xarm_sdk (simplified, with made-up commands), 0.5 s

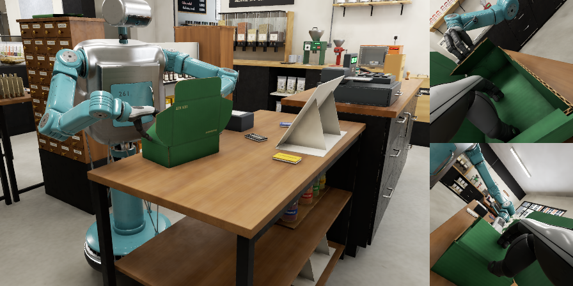R 524 -108 111, 1 48 -87, 2 87 48, 41, tips 15 19 124, 21 74 125, 4 75 125. L 509 52 17, 0 -1 -100, -18 98 -1, 70, tips 16 -2 124, 21 -86 125, 4 -87 125. Base. Camera 1520 -668 425, -73 61 -30, 64 77 0
right.set_servo_cartesian([524.1, -107.6, 111.0, 151.0, 0.1, 178.4])
right.set_gripper_position(361)
right.move_thumb(15.0, 18.9, 124.4)
right.move_index(20.7, 73.8, 124.9)
right.move_middle(3.9, 75.4, 125.0)
left.set_servo_cartesian([509.5, 51.9, 16.6, -179.5, 0.0, -169.6])
left.set_gripper_position(617)
left.move_thumb(15.8, -2.0, 124.1)
left.move_index(21.4, -86.4, 125.3)
left.move_middle(4.2, -86.9, 124.6)
base.move(0.0, 0.0, 0.0)

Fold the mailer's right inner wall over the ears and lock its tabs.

right.set_servo_cartesian([522.7, -102.8, 81.5, 163.0, -0.2, 181.7])
right.set_gripper_position(380)
right.move_thumb(14.8, 20.2, 124.4)
right.move_index(21.4, 76.4, 125.7)
right.move_middle(3.7, 75.1, 125.0)
left.set_servo_cartesian([507.6, 55.7, -3.4, -179.6, -0.4, -169.7])
left.set_gripper_position(584)
left.move_thumb(14.7, -6.9, 124.0)
left.move_index(21.3, -86.4, 126.0)
left.move_middle(4.1, -86.9, 125.6)
